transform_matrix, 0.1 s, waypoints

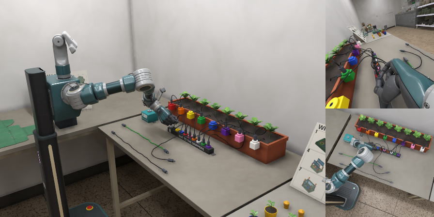R 591 -300 92, 67 -40 -62, -51 -86 1, 1, tips 20 35 105, 18 58 107, 7 45 62, -10 43 56, -22 42 51. Base. Camera -434 -1708 836, 51 78 -35, 83 -56 -4
matrix: 0.540 -0.509 0.670 0.591 -0.310 -0.861 -0.404 -0.300 0.782 0.010 -0.623 0.092; gripper: 0.001; thumb: 0.020 0.035 0.105; index: 0.018 0.058 0.107; middle: 0.007 0.045 0.062; ring: -0.010 0.043 0.056; little: -0.022 0.042 0.051
base: 0.000 0.000 0.000

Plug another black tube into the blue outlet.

matrix: 0.524 -0.490 0.696 0.603 -0.286 -0.871 -0.398 -0.312 0.802 0.009 -0.597 0.072; gripper: 0.000; thumb: 0.021 0.057 0.091; index: 0.024 0.035 0.088; middle: 0.007 0.044 0.063; ring: -0.011 0.044 0.055; little: -0.021 0.041 0.051
